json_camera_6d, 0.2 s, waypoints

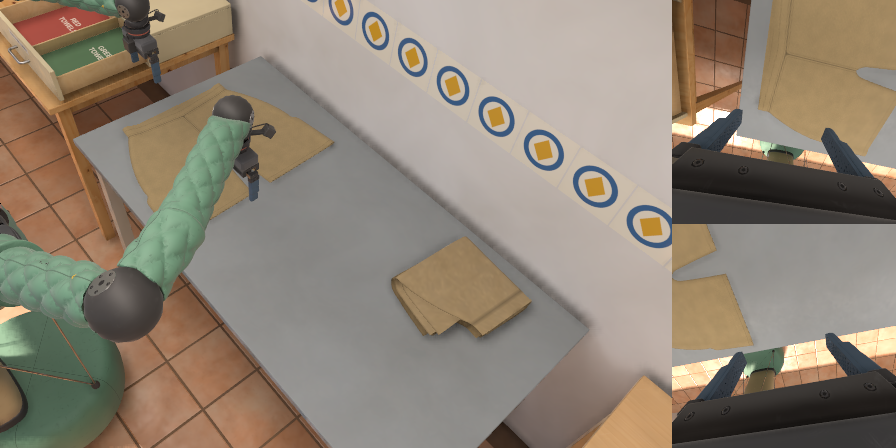R -237 -104 1409, -9 61 79, 68 62 -40, 110. L -563 -462 1725, -9 61 79, 68 61 -40, 110. Base. Camera 1389, 9 -61 -79
{"right": {"position": [-0.237, -0.104, 1.409], "rotation": [0.729, -0.500, 0.467, 0.679, 0.615, -0.401], "gripper": 0.110}, "left": {"position": [-0.563, -0.462, 1.725], "rotation": [0.729, -0.500, 0.467, 0.679, 0.615, -0.402], "gripper": 0.110}, "base": [0.000, 0.000, 0.000]}

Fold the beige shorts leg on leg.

{"right": {"position": [-0.237, -0.104, 1.410], "rotation": [0.729, -0.500, 0.467, 0.679, 0.615, -0.402], "gripper": 0.110}, "left": {"position": [-0.562, -0.462, 1.725], "rotation": [0.729, -0.501, 0.467, 0.679, 0.615, -0.402], "gripper": 0.110}, "base": [0.016, 0.018, -0.027]}
